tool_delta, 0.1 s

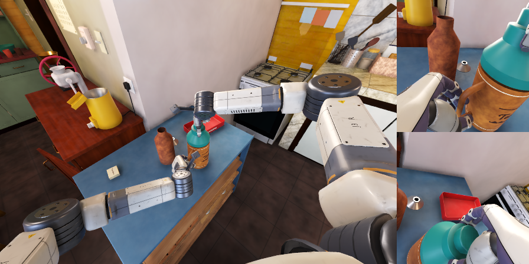R 0 471 531, -1 100 0, -4 0 100, 56, tips 14 10 124, 24 82 125, 6 81 125, -10 43 56, -22 41 51. L -37 607 445, 46 71 54, 76 0 -65, 18, tips 15 -31 124, 21 -63 125, 4 -64 125, -12 -64 122, -28 -66 110. Base. Head -21 43. Camera 1470, 0 68 73, 100 0 0

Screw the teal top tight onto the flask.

R501500505499499559485t504531495i499486498m500485496r500500500l500500500 L500499501500500500499t500500500i500499500m500502500r500500500l500500500 B500500500 E500500
